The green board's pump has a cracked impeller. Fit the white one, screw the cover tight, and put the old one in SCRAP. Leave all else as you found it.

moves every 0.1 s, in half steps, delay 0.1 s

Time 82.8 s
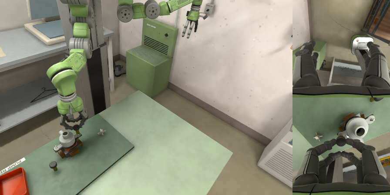C541 R434655378500600500407500464021t518482646i518518646m482506642r482494642e427604454 L585615564500600500448500415126t518574647i518426647m482426647r482574647e514579554

R497486500
R499476502500502500500
R499480509500506500500
R498492520500512500500
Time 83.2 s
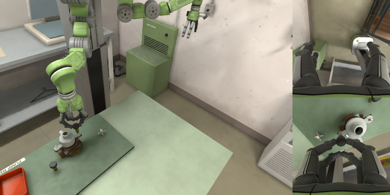C541 R434651378500600500406500466021t518482646i518518646m482506642r482494642e427603454 L585615564500600500448500415126t518574647i518426647m482426647r482574647e514579554

R497516535500526500500
R496538547500538500500e496516547
R497554549501548498500
R499558546501552498500
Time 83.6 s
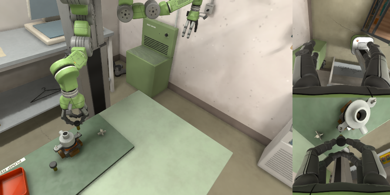C541 R434658387500600500401500490021t518482646i518518646m482506642r482494642e426606463 L585615564500600500448500415126t518574647i518426647m482426647r482574647e514579554

R499554536500544500500
R499548526500532500500
R500538514500520500500
R500528507500510500500
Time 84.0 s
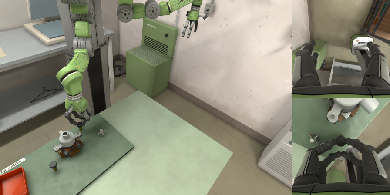C541 R434668393500600500401500515021t518482646i518518646m482506642r482494642e425610469 L585615564500600500448500415126t518574647i518426647m482426647r482574647e514579554

R498518503500504500500
R496514502
R497508500
R497506500
